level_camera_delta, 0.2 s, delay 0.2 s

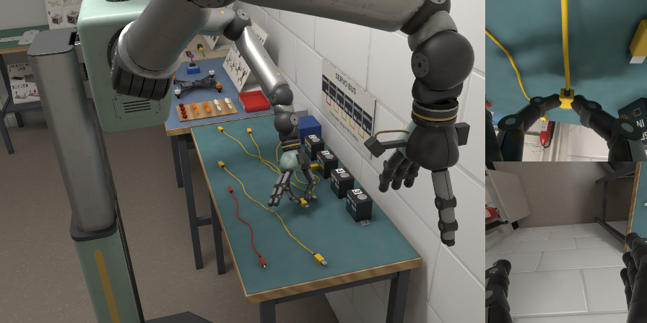R 248 456 625, 0 100 0, -23 0 97, 126, tips 0 -75 145, 23 74 147, 0 74 147, -23 74 147. L 127 839 1216, 14 84 -53, 94 6 35, 9, tips 0 14 144, 23 -93 137, 0 -12 146, -23 -93 137. Base. Camera 888, -3 50 87, 100 6 0

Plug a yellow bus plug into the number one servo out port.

R500500501500500500500 L501493534499468503491t500485494i500512507m500523489r500509505 B500500500
